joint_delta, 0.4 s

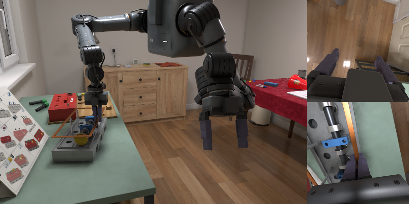R joints 88 8 -114 98 -66 -5 115, 396 -6 115, -1 0 -100, -90 43 1, 9. L joints -25 17 41 134 46 -107 9, 220 595 227, 16 41 -90, 98 -19 9, 94. Torso joints 578. Base. Camera 634 980 511, -45 -84 -31, -88 47 1

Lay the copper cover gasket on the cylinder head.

R463487479463524470481491 L500500500500500500499500 B500500500
